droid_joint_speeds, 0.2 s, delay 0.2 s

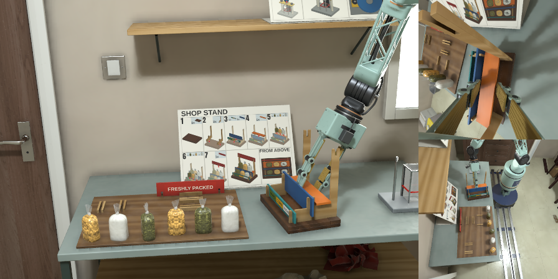R joints 97 27 125 53 37 -40, 115 -631 93, 47 -11 -87, -85 19 -49, 51. Torso joints 16. Base. Camera 1064 609 743, -41 -86 -31, -90 44 -3

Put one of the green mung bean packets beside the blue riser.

[0.06, -0.09, -0.02, -0.13, 0.09, 0.10, 0.71, 0.000, 0.000, 0.000, 0.00]
